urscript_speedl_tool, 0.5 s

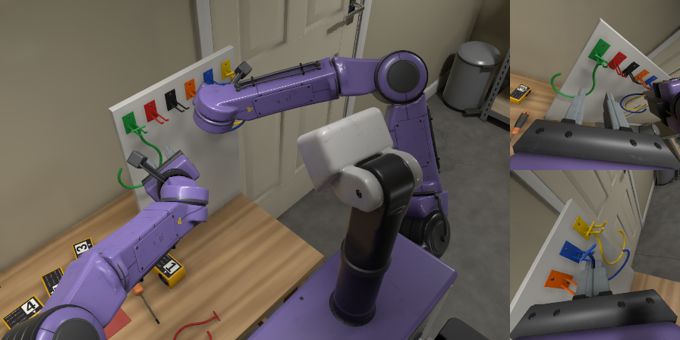R -92 672 878, -6 53 85, 88 43 -20, 5. L -201 688 695, -36 34 87, 78 -41 48, 34. Camera 1126, -1 72 69, 100 1 0

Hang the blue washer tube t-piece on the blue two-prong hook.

speedl(in_tool([-0.015, -0.015, 0.032, 0.00, 0.00, 0.00]), a=5) # right
rq_move(255) # right
speedl(in_tool([-0.002, 0.008, -0.010, 0.00, 0.01, 0.01]), a=5) # left
rq_move(164) # left
